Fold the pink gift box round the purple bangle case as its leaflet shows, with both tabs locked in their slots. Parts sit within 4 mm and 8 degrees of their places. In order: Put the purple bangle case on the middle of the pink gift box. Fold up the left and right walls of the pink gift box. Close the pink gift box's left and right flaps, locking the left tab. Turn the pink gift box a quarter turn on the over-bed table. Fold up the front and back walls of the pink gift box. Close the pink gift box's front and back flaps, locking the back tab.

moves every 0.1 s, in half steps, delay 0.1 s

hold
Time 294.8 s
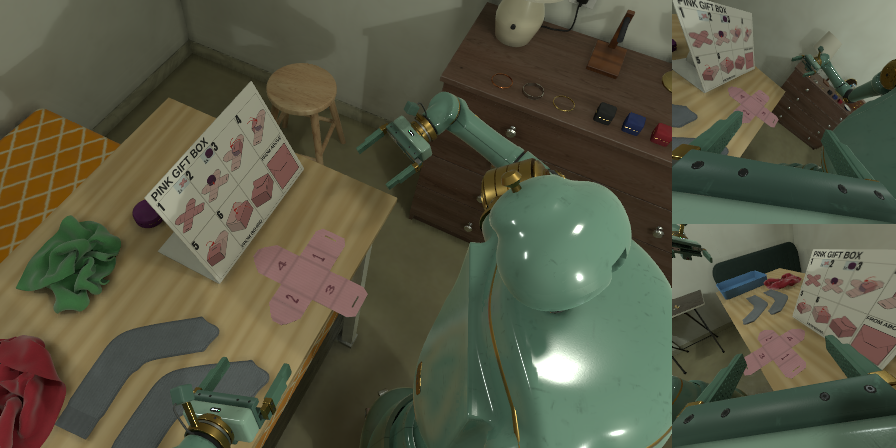C556 R530742459422538450445496584110e623728434 L476720333535536586590462479110e511724244

R500498500 L500498500
hold
Re501508501 Le496508498
Re501514501 Le493514498
R500498500e500516503 Le492516500
Re500516503 L500496500e492516500
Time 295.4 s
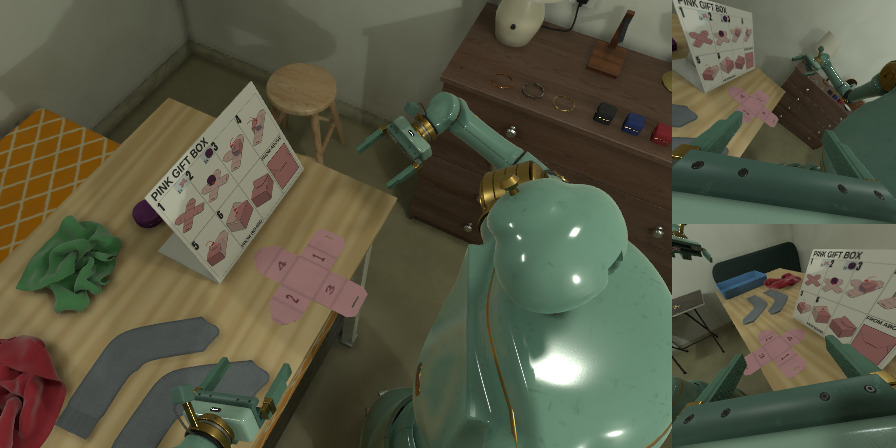C556 R530742459422538451445496584110e623729435 L476720334535536586590462479110e510725244

Re501518504 Le490520501
Re500522506 Le487524501
R500498500e500526506 Le486526500
Re498528507 L501498499e483528499
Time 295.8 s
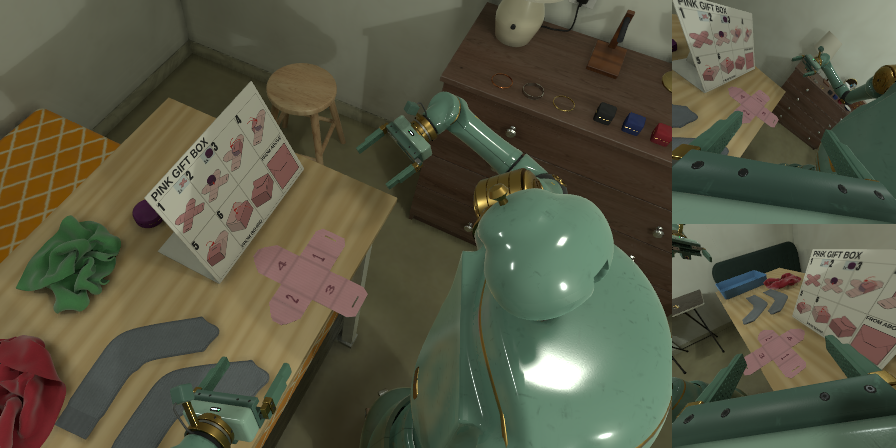C556 R530742459422538451445496584110e623733436 L476720334535536586590462479110e508730244

Re497528506 Le482528501
Re497530506 Le481528504
Re496528507 Le480528505
R500498500e496528507 Le479528504
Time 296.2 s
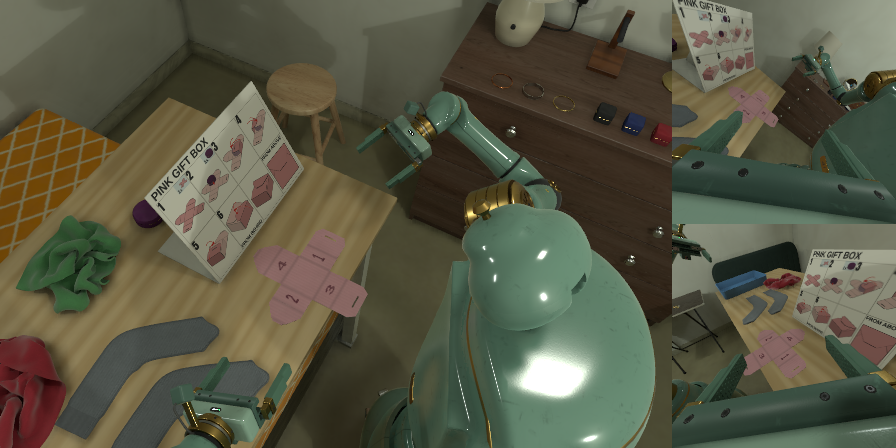C556 R530742459422538451445496584110e623740437 L476720333535536586590462479110e504736245

Re494528508 Le479528504
R500498500e494528508 Le477528505
Re494528508 Le477528505
Re494530508 Le476526506
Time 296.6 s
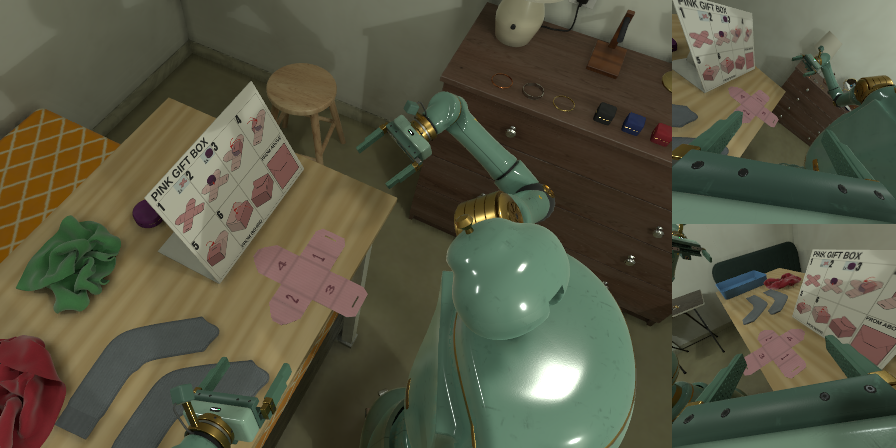C556 R530742459422538450445496584110e622746439 L476720333535536586590462479110e499742245

Re491530508 Le476528506
R500500500e491530508 Le474528508
Re490528510 Le474526508
Re490528510 Le474526508
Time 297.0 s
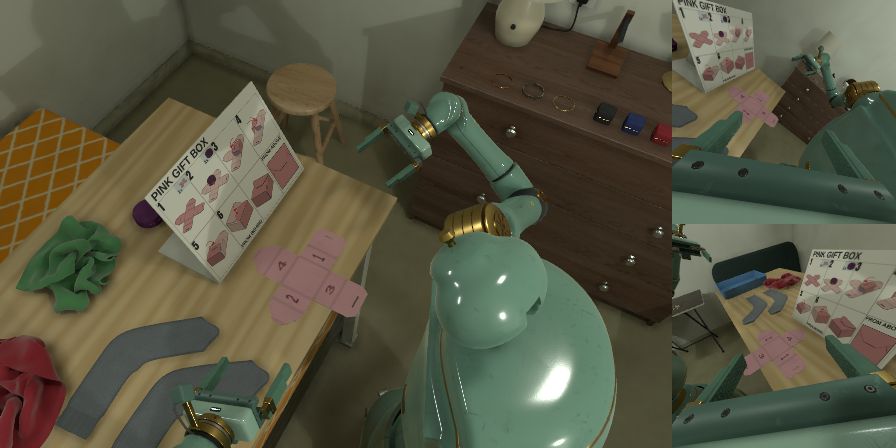C556 R530742459422538451445496584110e620752441 L476720333535536586590462479110e494748247

Re491526508 Le477522508
R500500500e493520507 Le481518506
R500500500e494516505 L500500500e486514505
Re496512504 Le489512505
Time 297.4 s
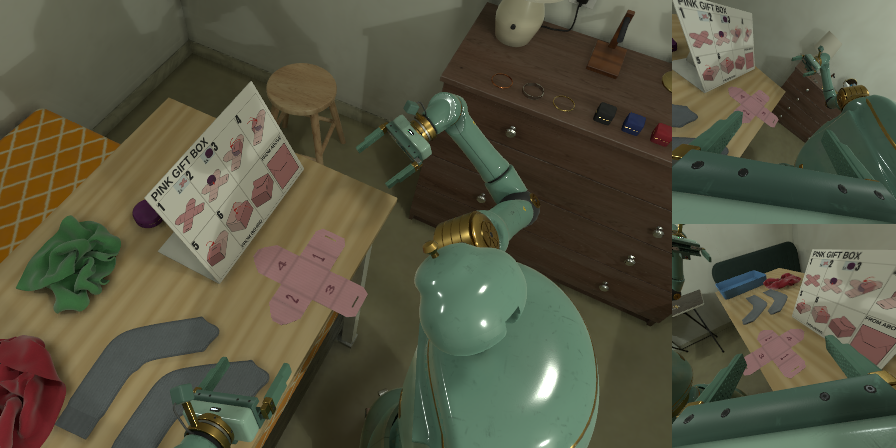C556 R530742459422538450445496584110e618757443 L476720333535536586590462479110e489753248

hold
R500502500e499508501 Le494508503
hold
R500500500
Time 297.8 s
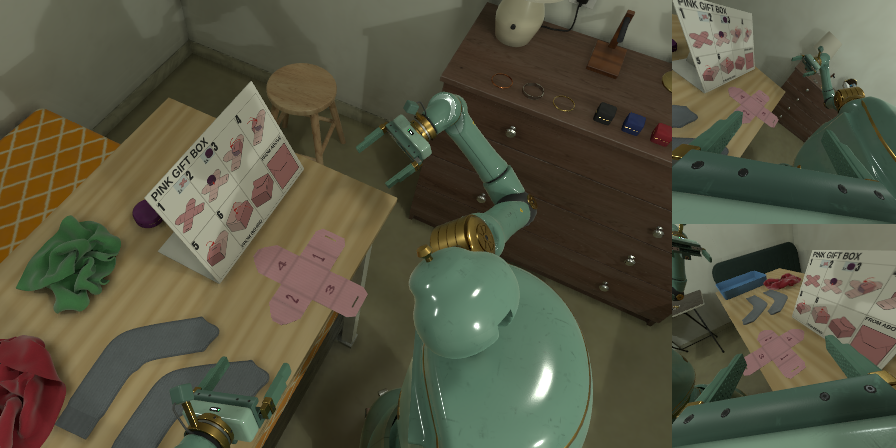C556 R530742459422538450445496583110e617759444 L476720333535536586590462479110e487754249

hold
hold
hold
hold
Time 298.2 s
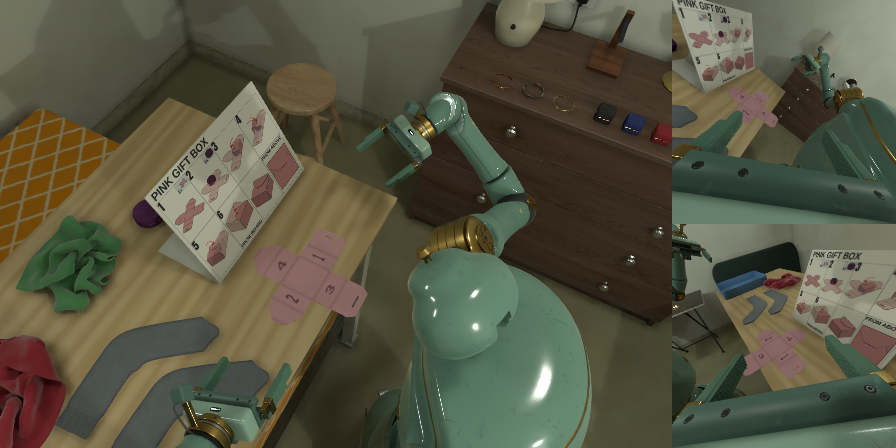C556 R530742459422538450445496583110e617759444 L476720333535536586590462479110e487755249

B500500497
B502501490
B503503482
B504505473
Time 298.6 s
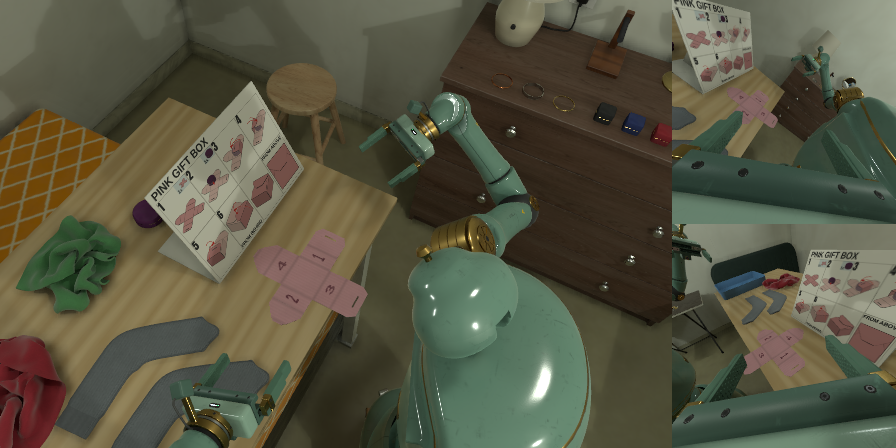C556 R532742460421538452447496585110e618759443 L475720335537536586590462477110e485755250

B506506464
B507506456
B508507449
L502500501 B509509442
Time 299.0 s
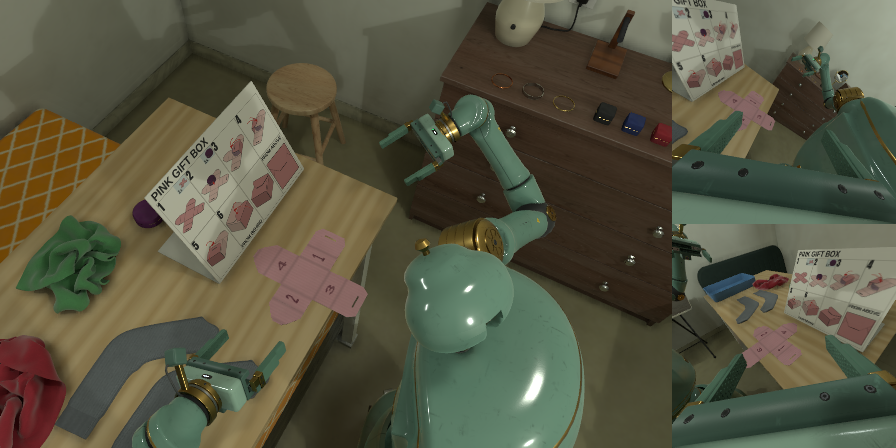C556 R544742463416538461457496590110e627759437 L473720346547536581586462467110e475755259

B510510436
B511510431
B512510427
B513511423
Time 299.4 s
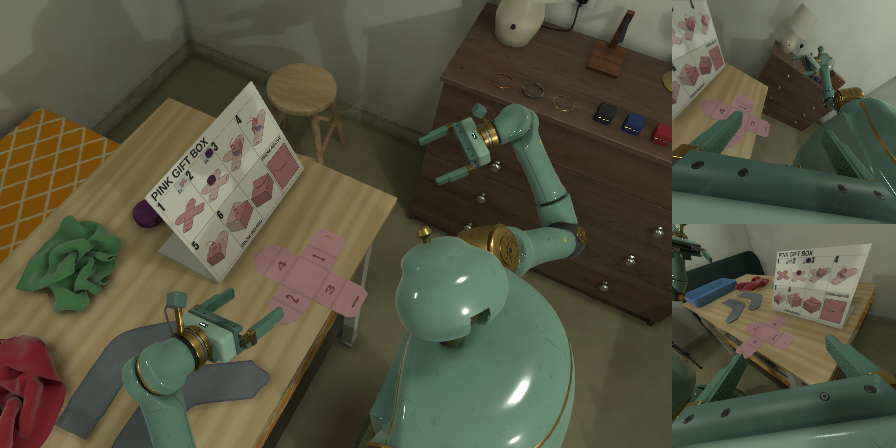C556 R566742465410538479476496597110e642759424 L473720365562536570578462450110e458755278

B513512420
B513512419
B513511419
B513511420
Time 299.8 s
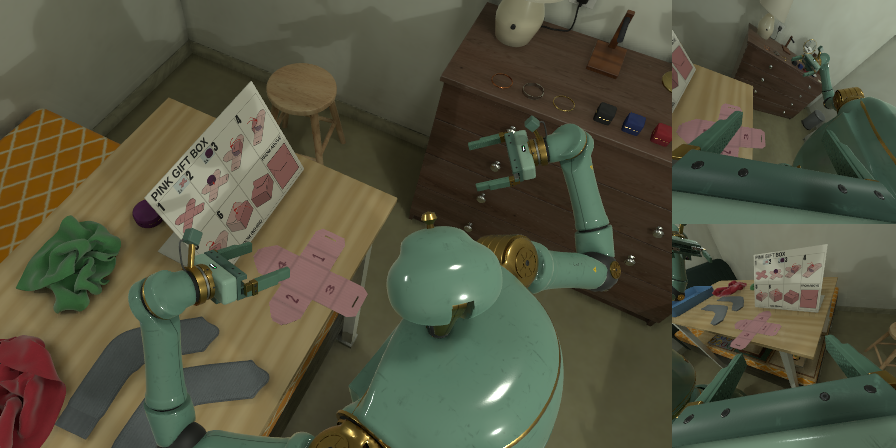C556 R593742462407538502500496600110e656759404 L478720387577536553564462433110e442755306

B513512421
B513511423
B512511427
B511510432
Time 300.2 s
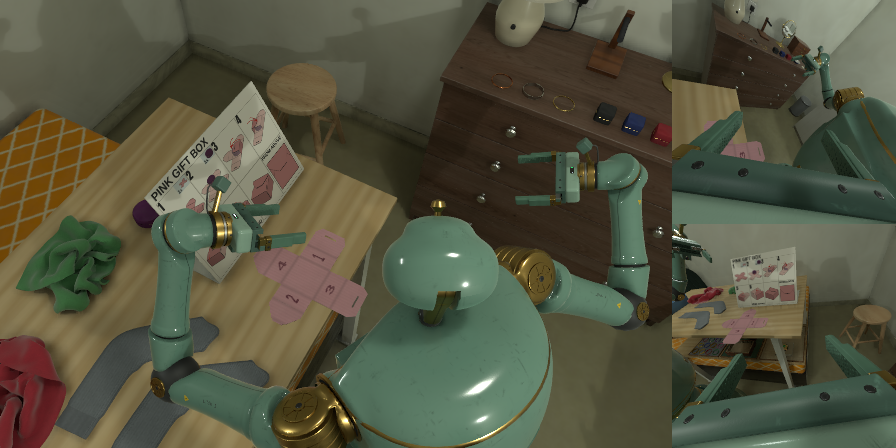C556 R617742452411538523524496597110e664759381 L488720407587536533546462420110e434755338

B510509437
B509508443
B508508450
B507507458
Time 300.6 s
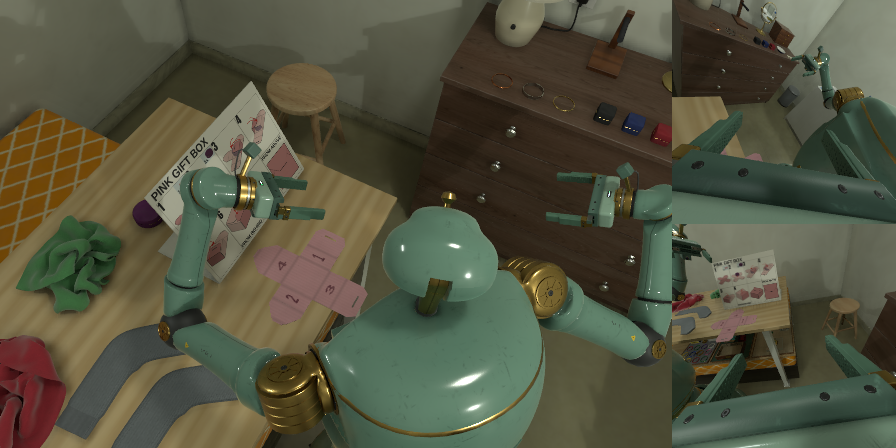C556 R634742441416538540541496591110e667759361 L499720420592536516530462413110e433755363

B506505466
B504504474
B502502482
B501501491
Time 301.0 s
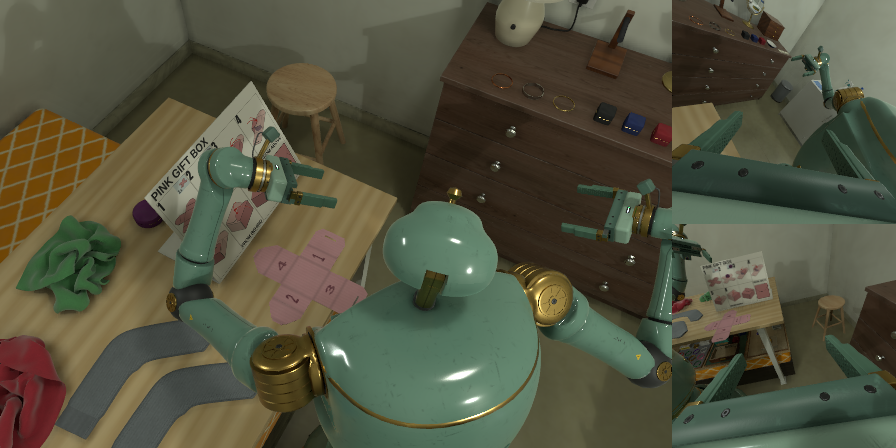C556 R642742434421538547550496587110e667759350 L505720426593536507522462410110e435755378

hold
hold
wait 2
E504499
E521497
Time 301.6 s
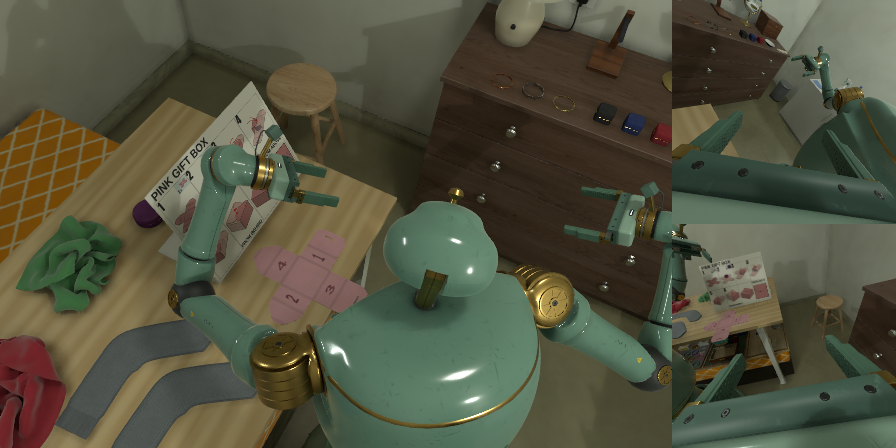C556 R643742434421538548551496586110e667759348 L506720427593536506521462410110e435755380

E551493
E585488
E614484
E631482
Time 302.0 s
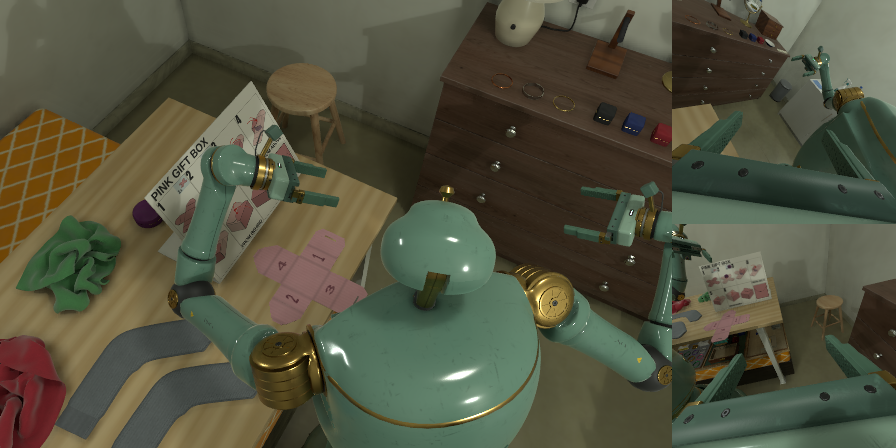C556 R643742434421538548551496586110e667759348 L506720427593536506521462410110e435755380

E633482
E621483
E596486
E562491
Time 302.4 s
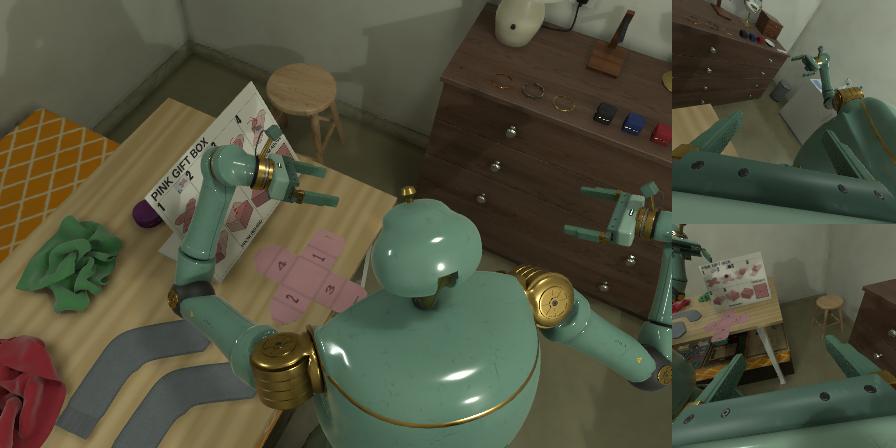C556 R643742434421538548551496586110e667759348 L506720427593536506521462410110e435755380

hold
hold
hold
hold
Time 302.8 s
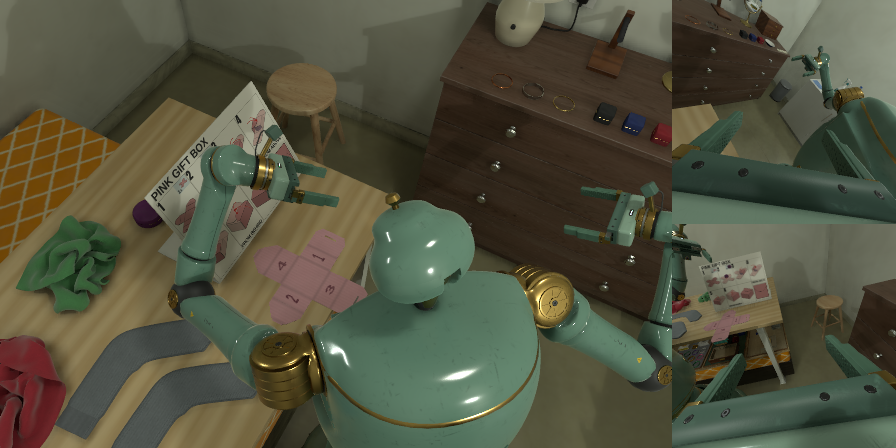C556 R643742434421538548551496586110e667759348 L506720427593536506521462410110e435755380

hold
hold
L457512490500486507500
L415524480500472513500
L395528472501468516500
